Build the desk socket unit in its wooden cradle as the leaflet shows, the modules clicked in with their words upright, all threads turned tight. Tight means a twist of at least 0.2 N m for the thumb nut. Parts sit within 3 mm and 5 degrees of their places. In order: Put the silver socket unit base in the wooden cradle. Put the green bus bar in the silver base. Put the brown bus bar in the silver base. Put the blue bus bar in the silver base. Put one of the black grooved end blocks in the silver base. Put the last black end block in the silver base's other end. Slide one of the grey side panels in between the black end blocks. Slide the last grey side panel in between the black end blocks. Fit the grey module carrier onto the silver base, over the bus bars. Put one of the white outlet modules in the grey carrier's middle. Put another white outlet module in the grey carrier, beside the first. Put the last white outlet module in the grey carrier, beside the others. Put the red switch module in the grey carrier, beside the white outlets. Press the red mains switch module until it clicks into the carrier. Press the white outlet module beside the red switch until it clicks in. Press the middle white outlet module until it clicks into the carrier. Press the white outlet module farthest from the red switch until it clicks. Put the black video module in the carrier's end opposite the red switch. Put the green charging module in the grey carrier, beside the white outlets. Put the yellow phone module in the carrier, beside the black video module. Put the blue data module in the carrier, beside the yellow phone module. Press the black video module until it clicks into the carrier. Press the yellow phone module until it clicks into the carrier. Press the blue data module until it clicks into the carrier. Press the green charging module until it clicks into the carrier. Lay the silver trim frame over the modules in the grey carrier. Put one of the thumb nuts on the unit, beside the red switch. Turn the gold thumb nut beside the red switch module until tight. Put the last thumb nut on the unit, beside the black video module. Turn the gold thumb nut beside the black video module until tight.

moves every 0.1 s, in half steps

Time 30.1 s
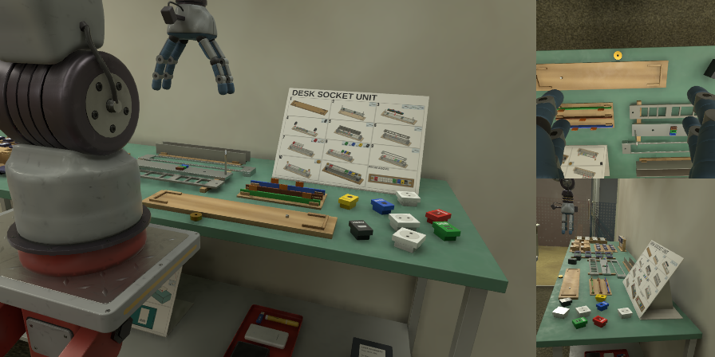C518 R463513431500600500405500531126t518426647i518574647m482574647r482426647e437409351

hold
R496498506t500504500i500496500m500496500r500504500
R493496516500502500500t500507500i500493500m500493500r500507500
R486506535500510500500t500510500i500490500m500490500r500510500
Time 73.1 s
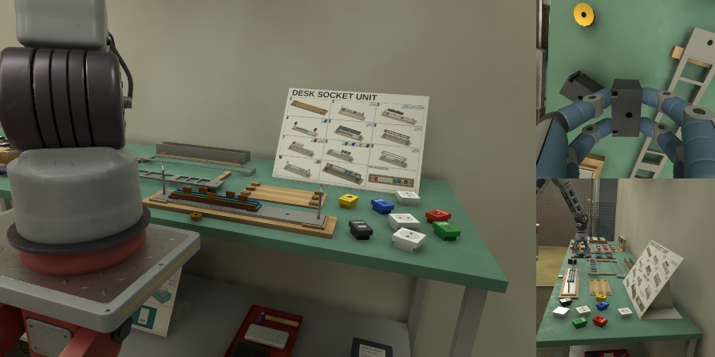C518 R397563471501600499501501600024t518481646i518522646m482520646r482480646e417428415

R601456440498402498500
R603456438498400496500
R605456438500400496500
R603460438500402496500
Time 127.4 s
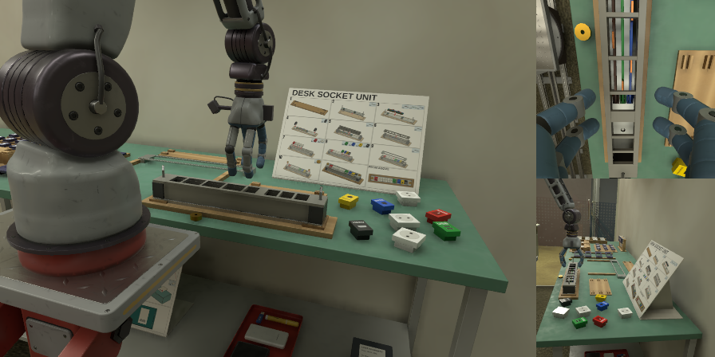C518 R491554430500600500528500596062t518461646i518539647m482539646r482461647e459414386

R615476485498488500500
R623492483498486498500
R627504485500484498500
R627504485500484498500
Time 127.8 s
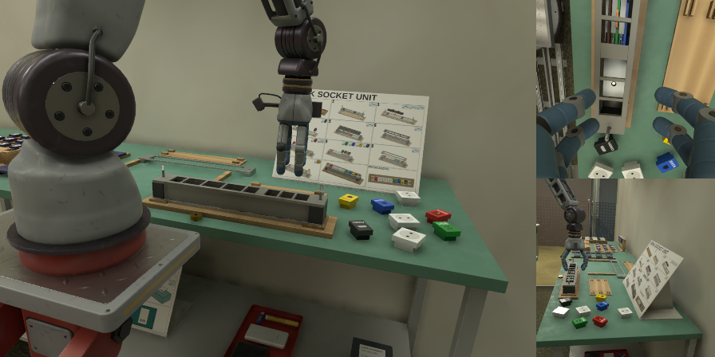C518 R519551427499600500517500599062t518461646i518539647m482539646r482461647e470417386

R627504485500484500500
R627504485500484498500
R627504485500484498500
R625504485498484498500
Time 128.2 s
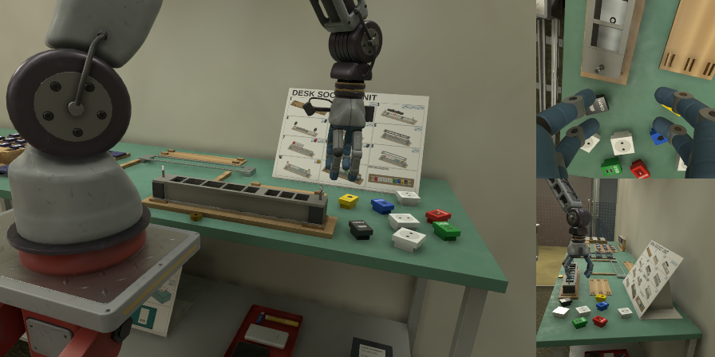C518 R544551424499600500505500600062t518461646i518539647m482539646r482461647e484424388

R627506485498484498500
R625508485500486498500
R617524485500486498500
R603544486500488500500
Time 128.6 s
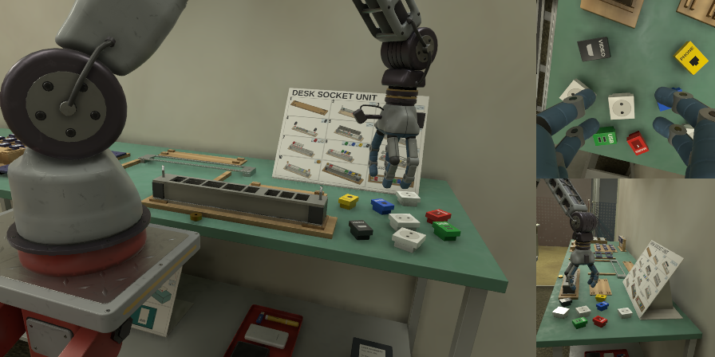C518 R566553421499600500496500600062t518461646i518539647m482539646r482461647e500433389

R574564492500492500500
R546568495
R520560499500498498500
R508546498
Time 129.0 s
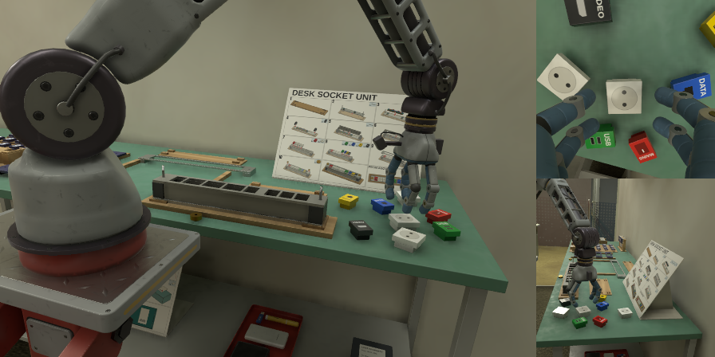C518 R578567420499600500492500600062t518461646i518539647m482539646r482461647e511444391

R502526500
R500510500
hold
hold
R500514500
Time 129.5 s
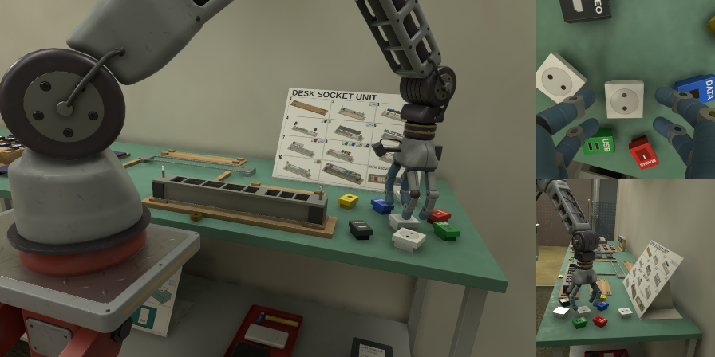C518 R578570420499600500492500600062t518461646i518539647m482539646r482461647e512446391

R498526498
R498532498
R500524498
R502516500
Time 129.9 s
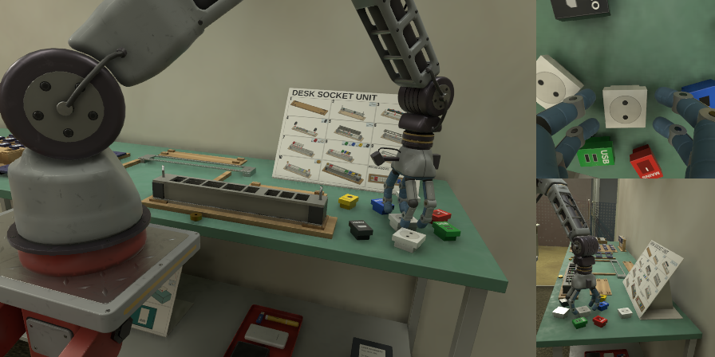C518 R578575420499600500492500600062t518461646i518539647m482539646r482461647e514448392

R500506500
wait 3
Rt500503500i500497500m500497500r500503500
Rt500505500i500495500m500495500r500505500
hold
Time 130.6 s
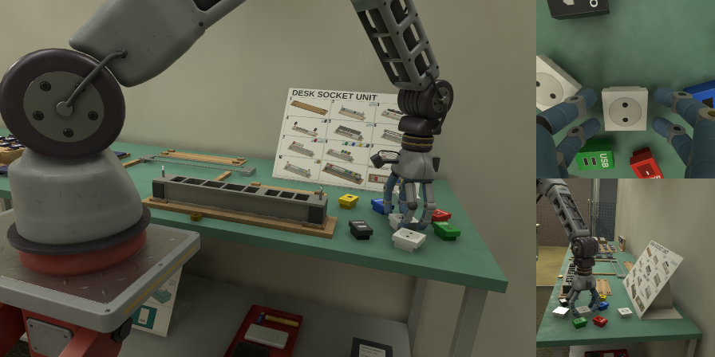C518 R578576420500600500492500600058t518463646i518537647m482537646r482463647e515449392

Rt500505500i500495500m500495500r500505500
Rt500505500i500495500m500495500r500505500
Rt500505500i500495500m500495500r500505500
Rt500505500i500495500m500495500r500505500
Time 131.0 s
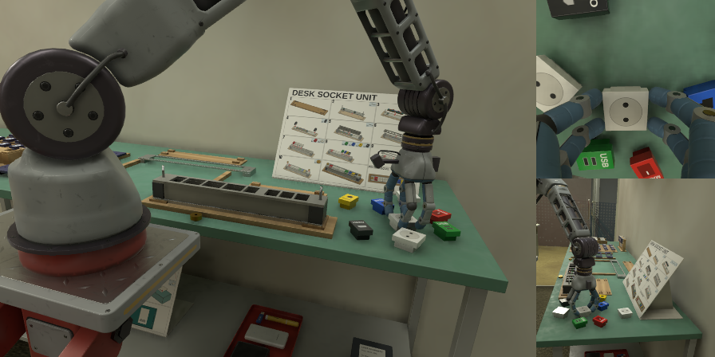C518 R578575420500600500492500600048t518469646i518532647m482532646r482468647e515449392

Rt500499500i500499500m500499500r500501500
Rt500505499i500492498m500493499r500507498
Rt500510497i500484496m500485496r500515496
Rt500515496i500479494m500479494r500521494
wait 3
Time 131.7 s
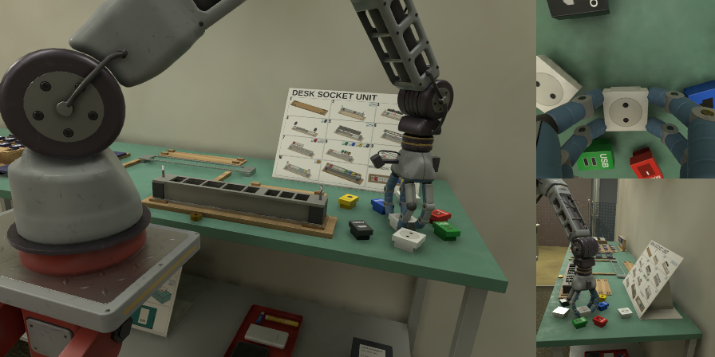C518 R578576420500600500492500600043t518471646i518530646m482529646r482471646e515449392

R500490500
R500474500
R500452500502502500500
R498432502502506500500
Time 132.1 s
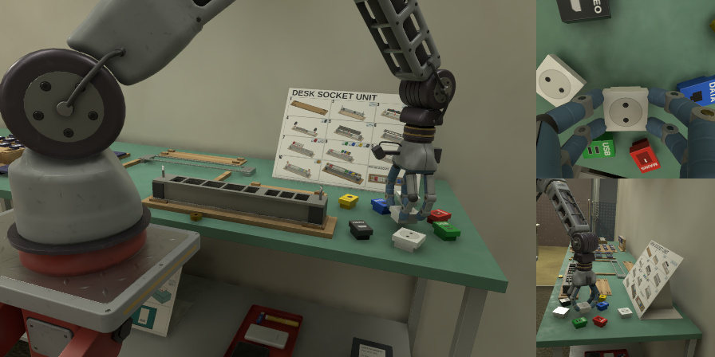C518 R578571420500600500492500600043t518471646i518530646m482529646r482471646e513446391

R482414503500508500500
R458406506498510500500
R426416508500514500500
R399444512500514500500
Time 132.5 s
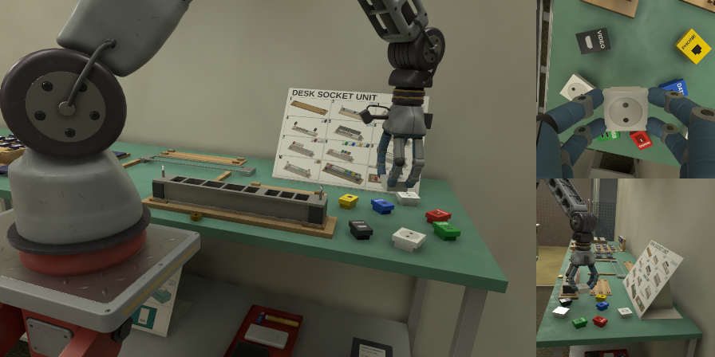C518 R567552421500600500501500600043t518471646i518530646m482529646r482471646e502435388

R381472517500514500500
R373488517500514500500
R371494515500516502500
R369496516500516502500
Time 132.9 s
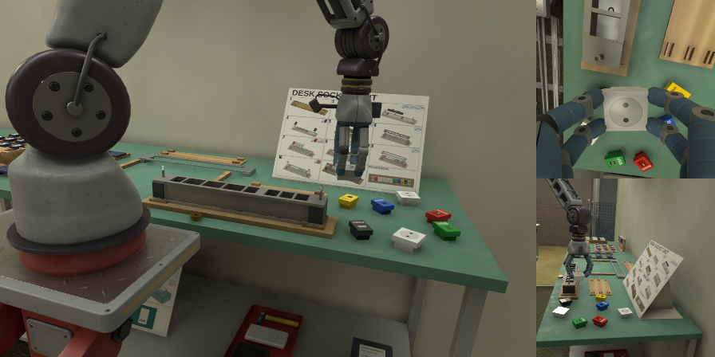C518 R542550424500600500512500599043t518471646i518530646m482529646r482471646e485424387

R371498517500516502500
R371496517500514500500
R371496517500514502500
R371496517500514502500
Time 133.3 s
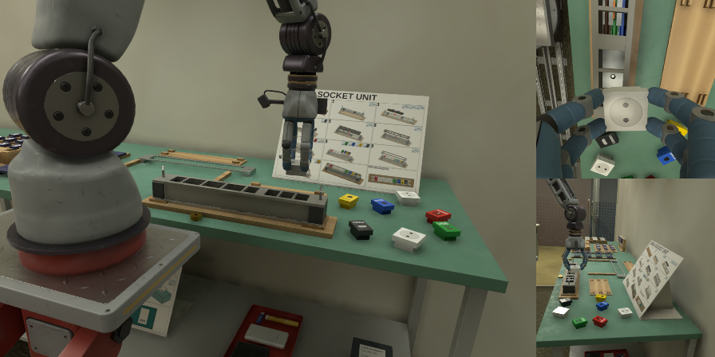C518 R518549427501600500521500598043t518471646i518530646m482529646r482471646e470417385

R373498517500514502500
R375500517500512502500
R389508514500508502500
R408522511500506502500
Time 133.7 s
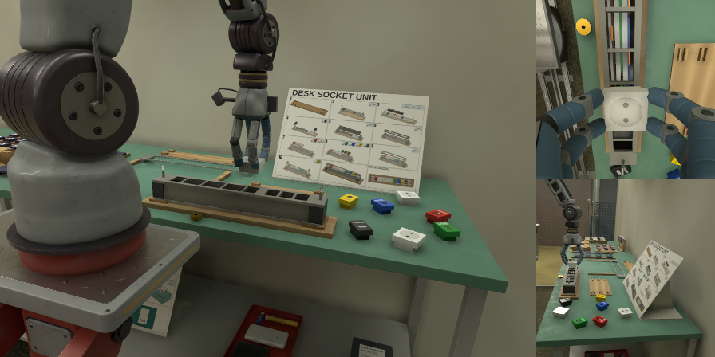C518 R491550430500600500529500596043t518471646i518530646m482529646r482471646e458413383

R434532510
R462536506
R484528503
hold
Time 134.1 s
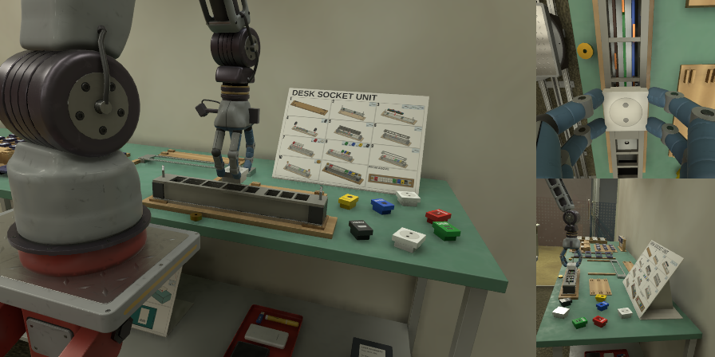C518 R484556431500600500530500595043t518471646i518530646m482529646r482471646e457414387

hold
hold
R500510500
R498520500
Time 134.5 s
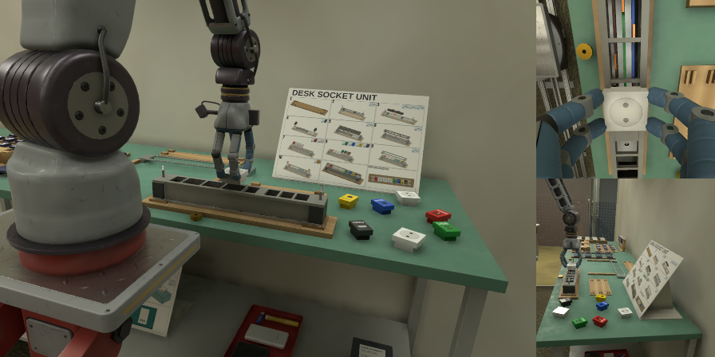C518 R484557431500600500530500595043t518471646i518530646m482529646r482471646e457415388

R498524500
R498520500
R500520500
R500518500
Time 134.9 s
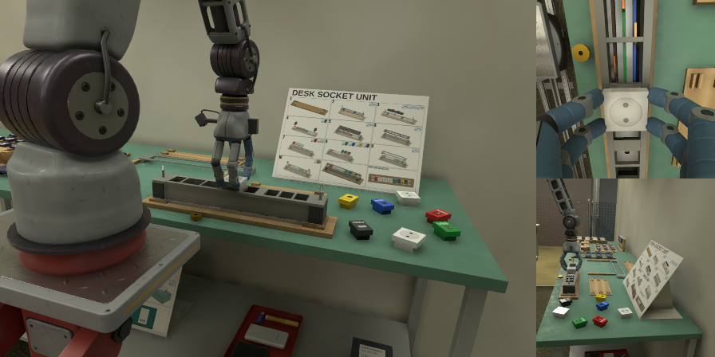C518 R484562431500600500530500595043t518471646i518530646m482529646r482471646e460416392

R500514500
R500510500
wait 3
R500500500
hold
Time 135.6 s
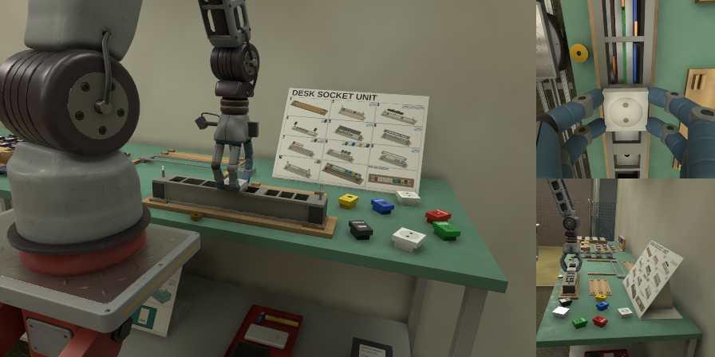C518 R484563431500600500530500595043t518471646i518530646m482530646r482470646e460417393

hold
hold
R500500500
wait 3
Rt500509498i500486497m500486497r500514497
R500502500t500503499i500496499m500496499r500504499
R500504500t500499500i500501500m500501500r500499500
hold
Rt500499500i500501500m500501500r500499500
Rt500499500
Rt500497500i500503500m500503500r500497500
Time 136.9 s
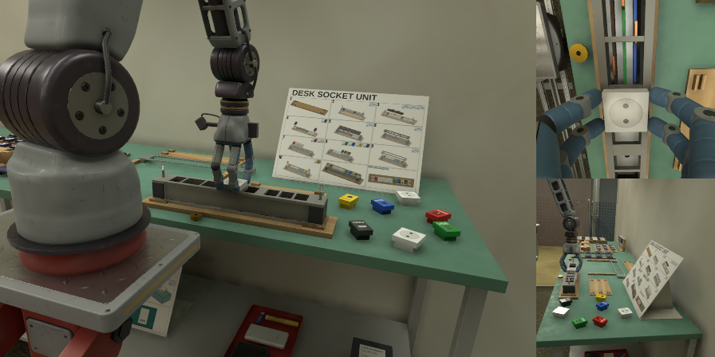C518 R484563431500600500530500595047t518469646i518532646m482532646r482469646e461417394

Rt500494500i500506500m500506500r500494500
Rr500495500
Ri500503500m500503500
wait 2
R500496500
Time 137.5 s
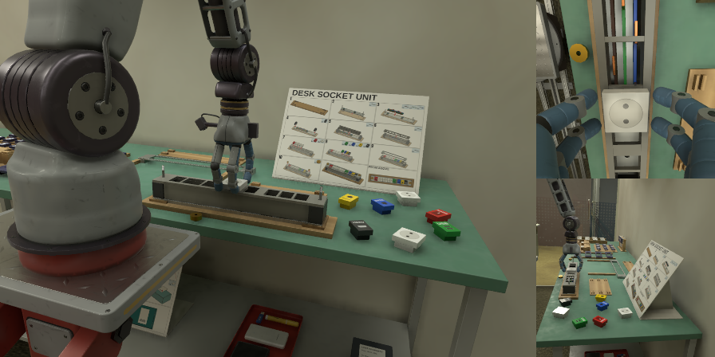C518 R484563431500600500530500595058t518463646i518537646m482537646r482464646e461417394

R504482500
R514468495500498500500
R541466484500492500500
R572474472500484500500
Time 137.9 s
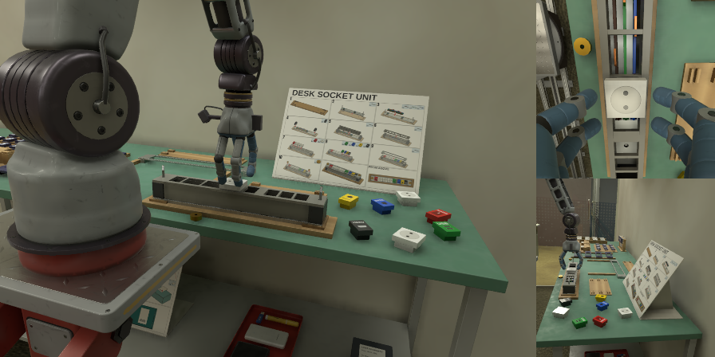C518 R487558430500600500528500596058t518463646i518537646m482537646r482464646e460415389

R604482462500470500500
R620486457500460498500
R627488453500452498500
R629488450498450498500
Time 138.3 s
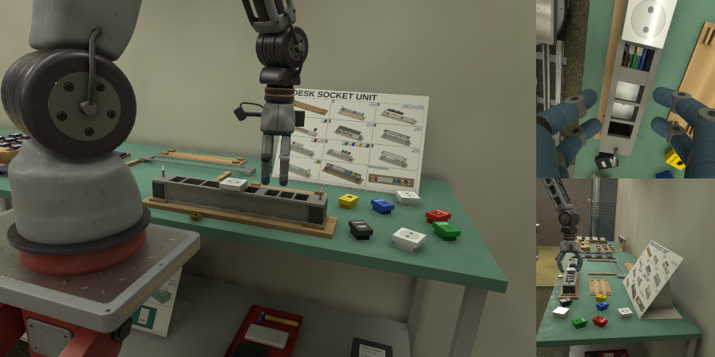C518 R510555422500600501503499600058t518463646i518537646m482537646r482464646e468416385

R631490450498448498500
R631490450500448498500
R629490450500448498500
R629490450498448498500
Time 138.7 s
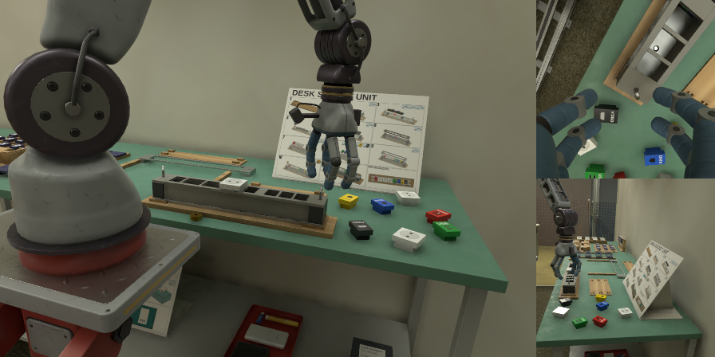C518 R536553412500600501468499595058t518463646i518537646m482537646r482464646e481420381

R629490452498448498500
R629496452500450500500
R622518455500452500500
R606546460498458498500
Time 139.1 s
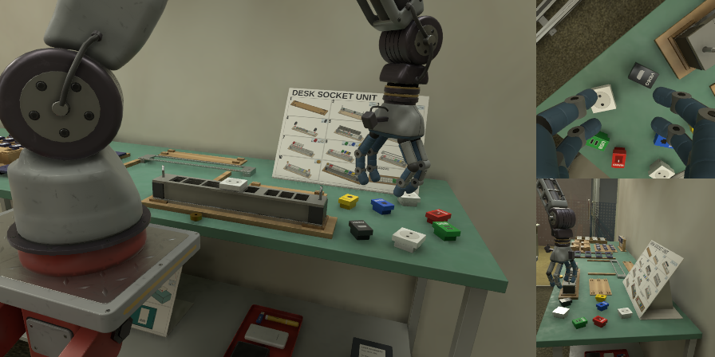C518 R562552403499600501437499578058t518463646i518537646m482537646r482464646e496428379

R571570474498470498500
R537578488500482498500
R514568497
R504548498
